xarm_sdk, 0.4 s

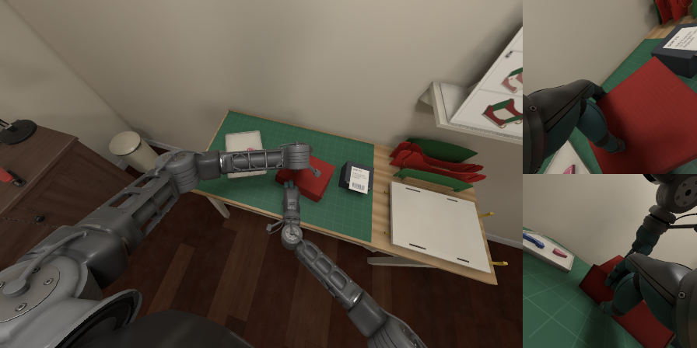R 516 54 47, 61 22 -76, 71 28 65, 33, tips 15 22 125, 24 71 125, 6 70 125, -10 40 66. L 637 52 112, 4 7 -100, -100 7 -4, 77, tips 15 -1 124, 24 -93 125, 6 -93 125, -10 -40 66. Base. Camera 215 28 771, 39 20 -90, 46 -89 0
right.set_servo_cartesian([515.9, 54.2, 47.3, 139.3, 0.9, 110.8])
right.set_gripper_position(296)
right.move_thumb(14.9, 22.1, 124.6)
right.move_index(23.5, 71.4, 125.2)
right.move_middle(6.3, 69.5, 124.8)
right.move_ring(-10.3, 39.8, 66.2)
left.set_servo_cartesian([636.9, 51.8, 112.1, -178.0, 4.2, -93.8])
left.set_gripper_position(682)
left.move_thumb(14.9, -1.4, 124.1)
left.move_index(23.9, -93.5, 125.2)
left.move_middle(6.3, -93.4, 125.4)
left.move_ring(-9.5, -40.5, 65.7)
base.move(0.0, 0.0, 0.0)

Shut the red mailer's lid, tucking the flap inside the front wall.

right.set_servo_cartesian([518.4, 53.6, 44.4, 140.0, 0.8, 110.8])
right.set_gripper_position(313)
right.move_thumb(15.0, 23.1, 124.1)
right.move_index(23.5, 71.5, 125.2)
right.move_middle(6.2, 74.3, 126.6)
right.move_ring(-10.3, 39.9, 66.7)
left.set_servo_cartesian([644.9, 51.3, 101.1, -185.5, 4.0, -94.2])
left.set_gripper_position(641)
left.move_thumb(15.1, -1.5, 124.2)
left.move_index(23.8, -88.2, 125.8)
left.move_middle(6.2, -88.9, 124.4)
left.move_ring(-9.9, -40.3, 66.2)
